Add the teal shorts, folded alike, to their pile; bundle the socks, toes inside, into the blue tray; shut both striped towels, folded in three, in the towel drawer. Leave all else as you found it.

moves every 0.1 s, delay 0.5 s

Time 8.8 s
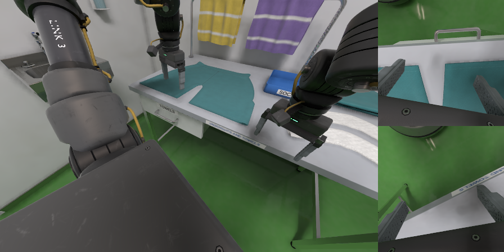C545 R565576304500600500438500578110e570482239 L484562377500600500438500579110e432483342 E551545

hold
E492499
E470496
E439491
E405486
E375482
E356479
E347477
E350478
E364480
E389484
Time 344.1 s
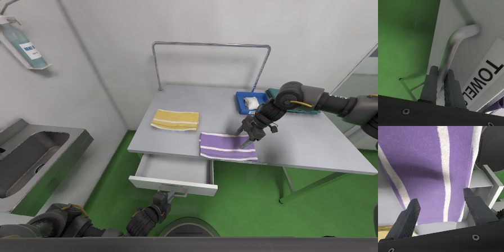C547 R563629342463593497507500400070e629550300 L478675294541565564508427568011e389629261 E500547

L501501491
L501501492498501499500
L501501492
L501501491498502499500
L501501491
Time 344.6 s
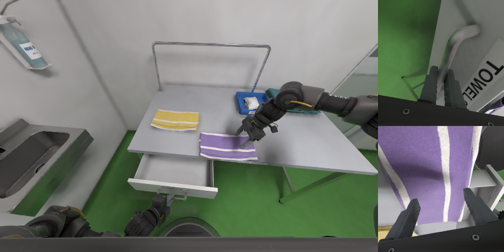C547 R563629342463593497507500400070e629550300 L478675291542566563508429570011e388629259 E500547

L501501491
L501501491498501499500e497501493
L501501491e496500492
L501501492e496500491
L501501492498501499500e497499493
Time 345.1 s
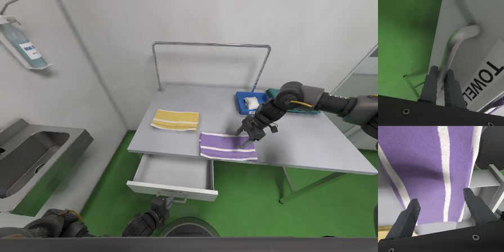C547 R563629342463593497507500400070e629550300 L478675288543566561508430571011e387629257 E500547

L501501492
L501501491498502499500
L501501491
L501501491
L501501491
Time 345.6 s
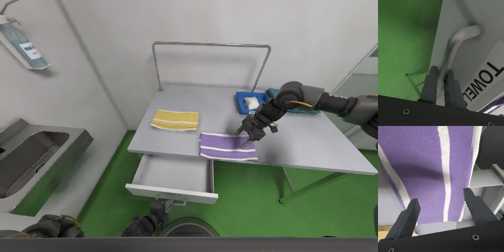C547 R563629342463593497507500400070e629550300 L477675284544567560508431572011e386630252 E500547

L501501491498501499500
L501501491
L501501491
L501501492
L501501492
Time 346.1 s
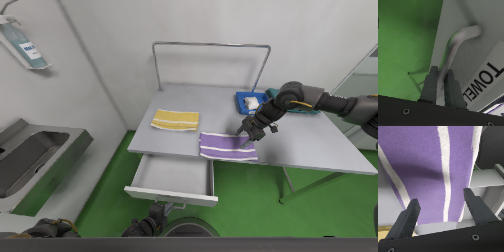C547 R563629342463593497507500400070e629550300 L477675281544567559508431572011e385630250 E500547

L501501492498502499500
L501501491
L501501491
L501501491
L501501491
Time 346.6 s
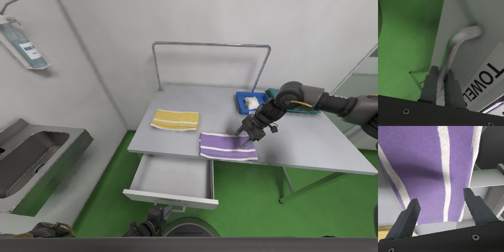C547 R563629342463593497507500400070e629550300 L477675278545568558508432573011e385630248 E500547

L501501491
L501501491498501499500
L502501492
L502501492e497499493
L501501492e497499490
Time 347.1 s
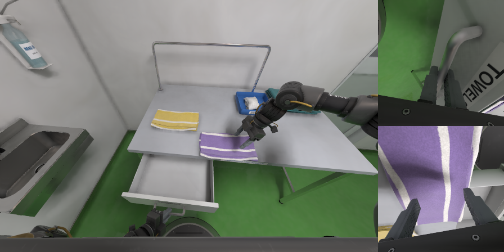C547 R563629342463593497507500400070e629550300 L476675275545568557508433574011e384630245 E500547

L501501491498501499500e496499490
L501501491e497499494
L501501491
L501501491
L501501492
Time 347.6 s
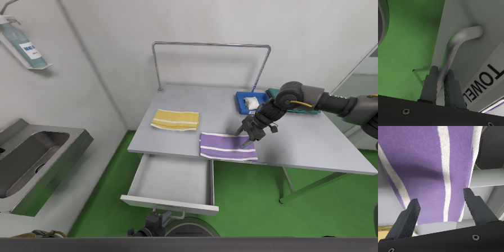C547 R563629342463593497507500400070e629550300 L476675271546569556508434574011e384630241 E500547

L501501492498502499500
L501501492
L501501491
L501501491
L501501491
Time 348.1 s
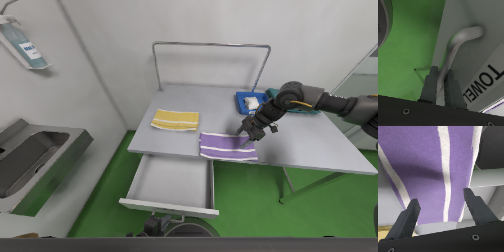C547 R563629342463593497507500400070e629550300 L475675268546569555508434575011e383630238 E500547

hold
hold
L502501498499501500500
hold
hold
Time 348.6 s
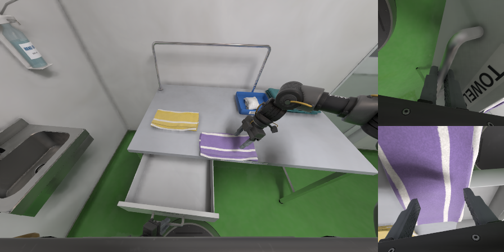C547 R563629342463593497507500400070e629550300 L475675265547570554509435576011e382629236 E500547

L500500500500500500500
hold
hold
hold
L500500500500500500520
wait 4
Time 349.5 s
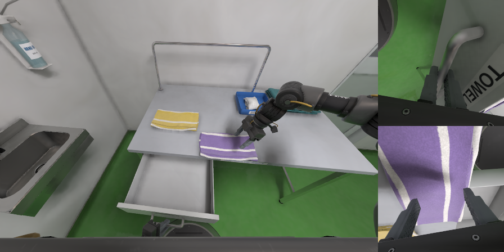C547 R563629342463593497507500400070e629550300 L475675264547570554508436576011e382629236 E500547

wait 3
L496493493499501500500e494496488
L493485487500501500500e490493476
L494479486504503497500e486489477
L498477492509505495500
L502479496513506493500
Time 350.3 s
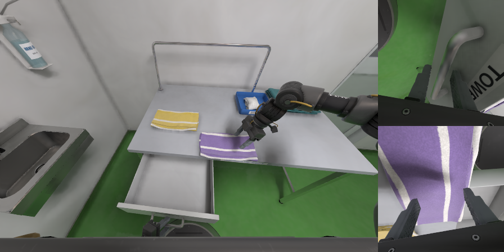C547 R563629342463593497507500400070e629550300 L475675264547570554508436576031e382629236 E500547

L505480498514507492500
L506480498515507491500
L506477499514508491503
L509471505513510491500
L512465513512511492500
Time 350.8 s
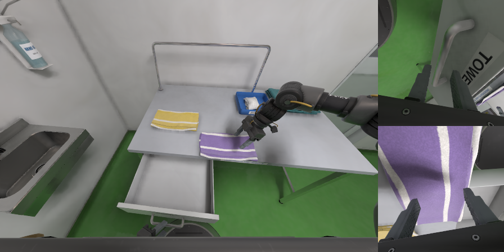C547 R563629342463593497507500400070e629550300 L473667260553564556510430571031e375625229 E500547

L515463521509511492500e490491532
L517466526506510493505e495494537
L519474532499506497500e504501537
L520481535493501500503e514507535
L521485538489498502500e522511540
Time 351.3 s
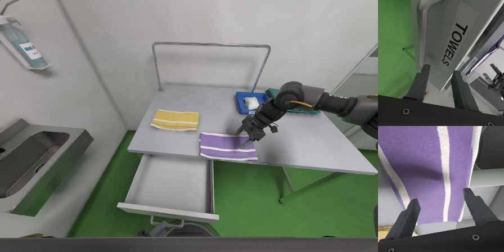C547 R563629342463593497507500400070e629550300 L477655261568542560507415552034e369619233 E500547

L522488541488498503504e525509545
L523490543488498503500e526503555
L523491542488498503503
R500500500500501500500 L521492538488497504500
R500500500500502499500 L520492533488497505503
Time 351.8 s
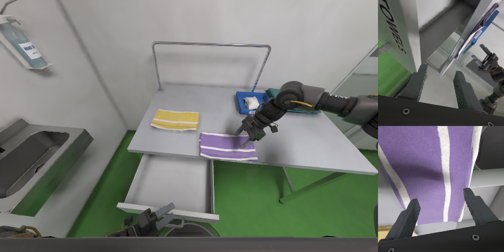C547 R563629342463593497507500400070e629550300 L485642273577536553506413549042e370619247 E500547

R501500499500502499500 L517494525489497506500e526447589
R501500499500502499500 L513495519491498506500e527434585
L510497513492498505500e534422580
R501500500500502499500 L511496510493498504500e550404579
R502500500500502499500 L510497510493499505503e572384574
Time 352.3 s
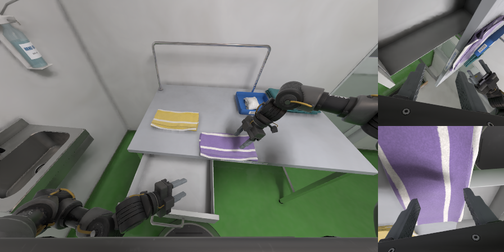C547 R563629342463593497506500400070e629550300 L497637294572551547508427567052e386615283 E500547

R502501499500502499500 L509498511493498506500e594368558
R503501499500502500500 L508499513492498506500e605369534
R503501498500503500500 L508499513492498507500e601389509
R503500498500503499497 L509499513491498507504e585411492
R503501498500503498500 L513497517489496509500e567430483
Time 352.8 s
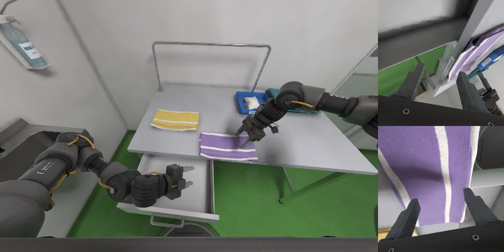C547 R564629342464593498503499400070e629550300 L504634303566562543510437577055e407577320 E500547

R503501498500504498500 L518496522487495510503e545447482
R505502498501505498500 L522495526485494511500e523467487
R506503498500505498500 L523497526485494511503e507487495
R505503498500505498500 L523497528485495511500e499501501
R504503498500504498500 L522499529485496510500e499513504
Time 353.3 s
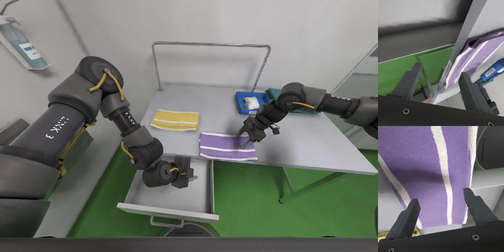C547 R565630342465594500498499400069e630550299 L509633310558573537513447584059e447529325 E500547

R504504497500503498500 L522502531485497509500e501523506
R505505497500501498500 L523505532486498507500e506529506
R505507497500500498500 L524508534486499506500e516529503
R504508497500500498500 L523510534487500505500
R503507498 L519509529489500504500
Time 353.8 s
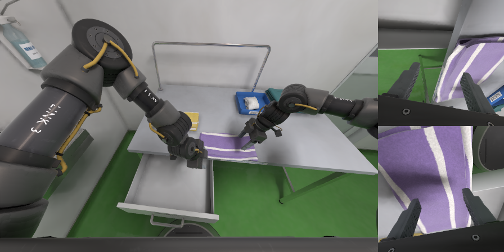C547 R567631341469595503490500400067e631551297 L520631323541589522513471595065e452523323 E500547

R502505498500500499500 L513507521493499503500e521522497
L507503511
L502501504499500500500
hold
hold
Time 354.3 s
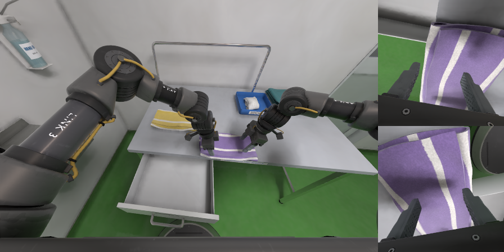C547 R569634339472596503489500401067e632552296 L532634338529596500513496599065e461536323 E500547

R500501500 L500501500
R501505501 L500505500
R501510501 L499509500501499500500
R501514501 L498512500
R500515500 L498513501
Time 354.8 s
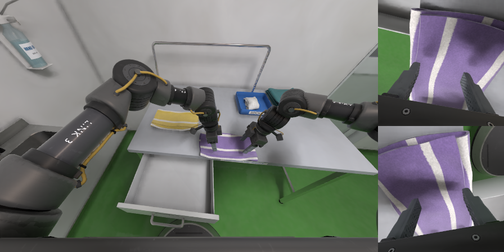C547 R570635339472596503489500401067e632552297 L534636343528596496512501599065e463540323 E500547

R500514501 L498514501
R500513501 L499512501
R501509501 L499508500
L499503500
R500500499500500499497
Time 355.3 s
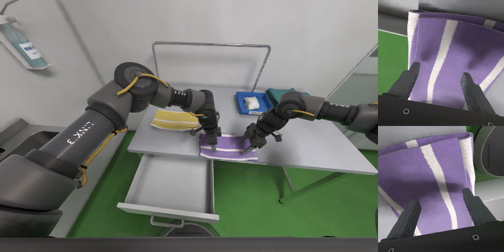C547 R570638339472596503489500401067e632554297 L534638343528596497512500599065e463542323 E500547

R500500499500500499496
R500500500500500500490
R500500500500500500503
hold
hold
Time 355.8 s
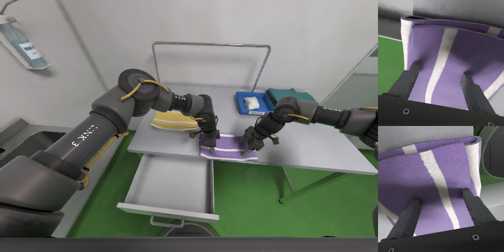C547 R570643340472596503489500401067e631557297 L533643343528596497512500599065e463546323 E500547

hold
hold
L500501500
R499502500 L500502500
R499503500 L500503500
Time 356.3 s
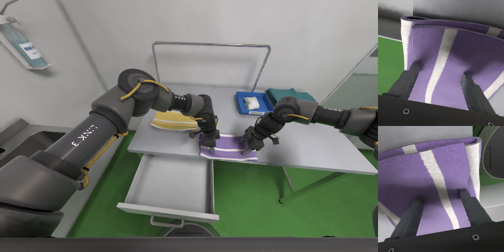C547 R570643339473596503489500401066e631557297 L533643343528596497512500599065e463545323 E500547

R499505500 L501503500
R499505500 L501503500
hold
R499503500 L501503500500499500500
hold
R499504500 L501503500
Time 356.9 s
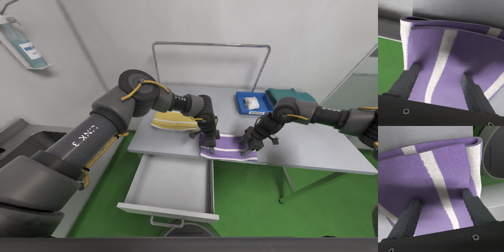C547 R570644340473596503489500401066e631557298 L533644343528596497512500599065e464546323 E500547

hold
R499504500500500501495 L501504500500500500495
hold
hold
hold
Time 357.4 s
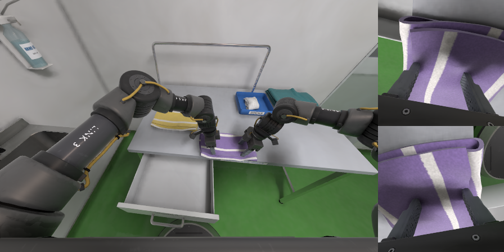C547 R570645340473596503489500401066e631557298 L534644343528596497511500599065e464547323 E500547

R499504500499500500496 L501504499500501500496
hold
R500504501500500500495 L501504500499500500495
hold
R500504500500500500496 L500504500500500500496
hold
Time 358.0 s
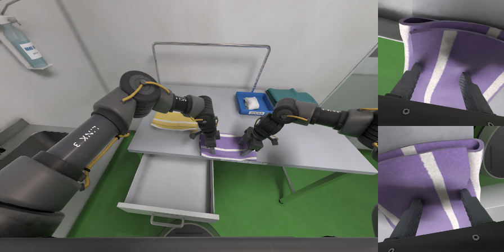C547 R570645340473596503489500401058e631558298 L534644343528596498511499599057e464547323 E500547

R500505500499500500495 L500505500500500500495
hold
R500505500499499500496 L500504500499500500495
hold
R500504500500500500495 L501505500500500501495
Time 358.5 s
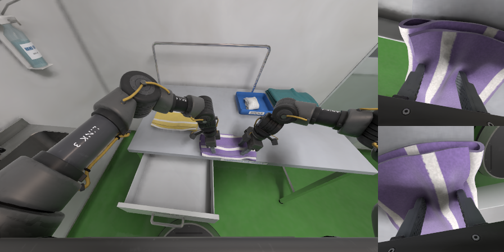C547 R570645340473596504488501401050e631558298 L534644343528596498511499599050e464547323 E500547

hold
R500505500500500500495 L500504500500500500496
hold
R501505501499500500496 L500505500499500500495
hold
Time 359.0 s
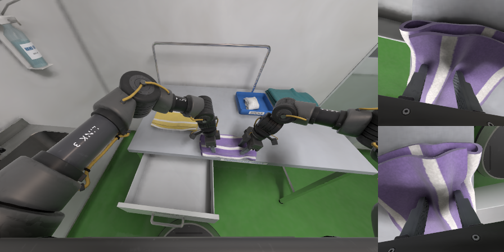C547 R570645340473596503489500401038e631558298 L534644343528596498511499599037e464547323 E500547

R501505500499500500494 L500505500500500501495
hold
R500505500500500499494 L500505500500500500494
hold
R501505500500500500494 L500505501499500500493
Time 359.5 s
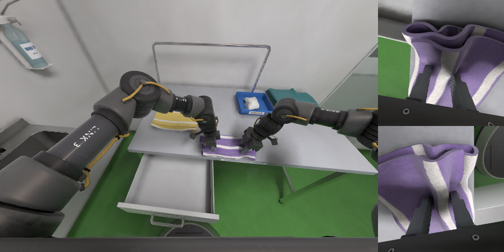C547 R570645340472596503489500401031e631558298 L534644343528596497511499599030e465547323 E500547

hold
R501505501499500500492 L500505501499500500492
L500505501500500500500
R501505500499500500491 L500505501500500500491
R501505500500500500491 L500505501500500501491
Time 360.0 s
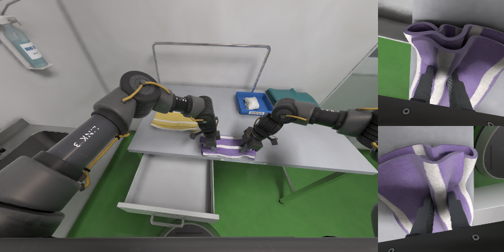C547 R570645340473596504489501401020e631558298 L534644343528596498511499599020e465547323 E500547

R501506500500500500492 L500505501500500501492
R501505500499500499492 L500505501500500500492
R501505500499499499492 L500505501500499500492
hold
hold
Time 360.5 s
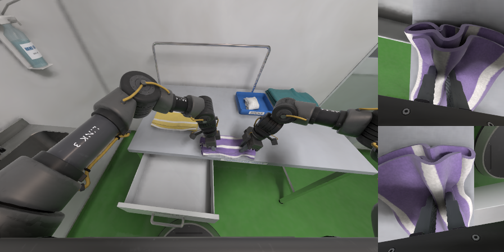C547 R570645340472596503488500401016e631558298 L534644343528596497511499599016e465547323 E500547

R501506500
hold
hold
L500505501499500500500
hold
hold
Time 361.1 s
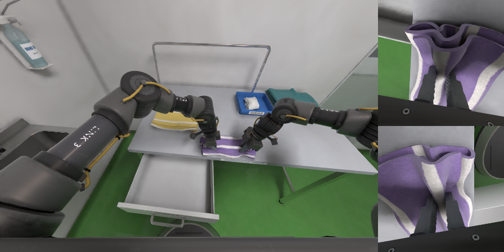C547 R570645340473596503489500401015e630558299 L534644343527596498511499599016e465547323 E500547

R501496500500500500500 L500496502500500500500
R500486500501500500500 L500486503501500500500e494494502
R500474501502500500500 L499474504502500500500e489487503
R498466500502500500500 L496466502503500500500e489480502
R492460497503500500500 L490461499504500500500e483470502
R486460493503500500500 L484461494504500500500
R479467489504500499500 L477467490503500500500
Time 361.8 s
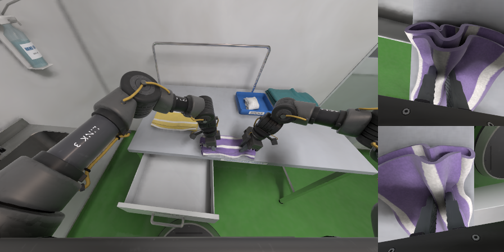C547 R570643340473596504489501401015e631557298 L534643343528596497511499599015e464546323 E500547

R473474487503500499500 L472474487503500500500
R469485486502500499500 L468484486
R467492486502500499500 L466493485
R465498485 L464498485501499501500
R463499485e474496521 L462500485e466491500
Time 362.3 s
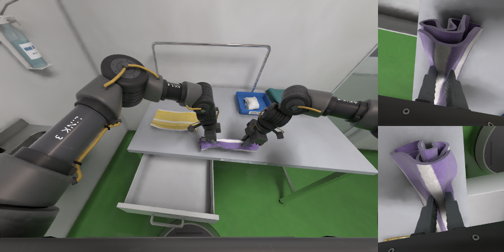C547 R566626338473596508488505401015e632548297 L530626343528596503511493599015e454533325 E500547

R460500485501500500500e469495523 L459500485501500501500e463492499
R458500485 L457500485e461494498
R457500486501500499500 L457500487501500501500e462496497
R458500488 L458500488e464495495
R460500490501500499500 L460501490501500501500e465496494
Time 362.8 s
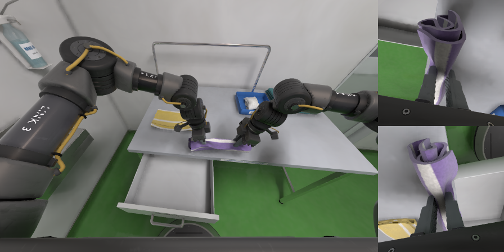C547 R550621332474596512488509401014e623546305 L515620336528596506511490599015e437527325 E500547

R462502491e456488519 L461502491e465496492
R463505493501500499500e456489516 L463505493501500501500e467501493
R464510494501500499500e457497515 L463510494e468506493
R464516495 L464516496
R465521497501500499500 L464521497501500501500
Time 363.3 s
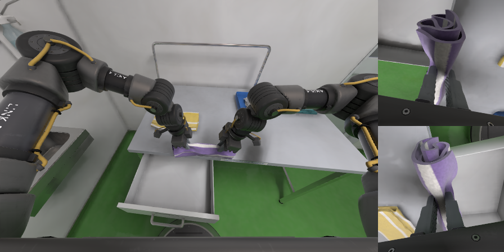C547 R532621326475596513488510401014e609544314 L497621330527596508511489599015e423526325 E500547

R465526498 L465525498
R467527498501500499500 L466527499501499501500
R473525499 L472524500501499501500
R481518500 L480517500
R490510500 L490509500
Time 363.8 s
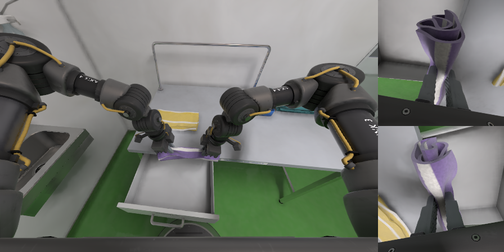C547 R512625323476596514488512401014e584544324 L477625327527596509511487599015e403529321 E500547

hold
L500500501
hold
hold
hold
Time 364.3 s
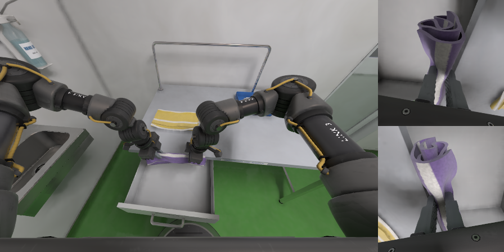C547 R500635323477596515488513401014e573551326 L464635327526596510511486598015e393536318 E500547

hold
hold
hold
hold
hold
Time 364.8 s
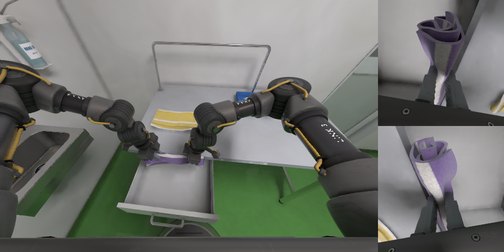C547 R499636323477596515488513402014e571552326 L463636327526596511511486598015e392537318 E500547

hold
hold
hold
hold
hold
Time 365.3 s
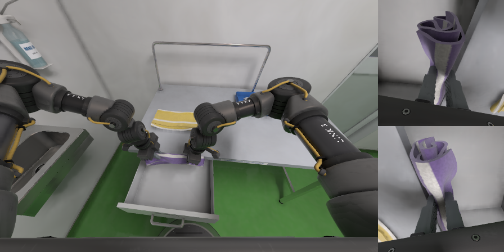C547 R499636323477596515488513402014e571552326 L463636327526596511511486598015e392537318 E500547

hold
R500504500 L500504500
R500509500 L499509500
R499515500 L499515500
R499519500 L499518500e504511503
R499521500501500500500 L499521499
R499520500 L499520499
R500520499 L500520498
R500520498501499499500e496511499 L499519499
R499520498 L499520499
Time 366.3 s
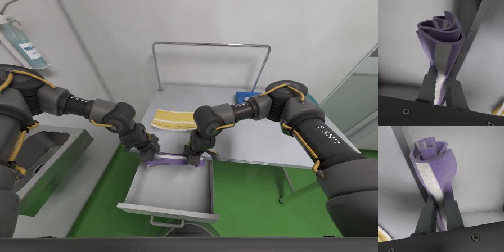C547 R498641323477596515488513401014e571556326 L463641327526596510511486598015e393541319 E500547

R499519498 L499519498
R499520496501500500500 L499520497501500501500
R500519496502500500500 L500519495502500501500e498521499
R500519493503500500500 L500519493503500500500e493527495
R499518491 L499518491
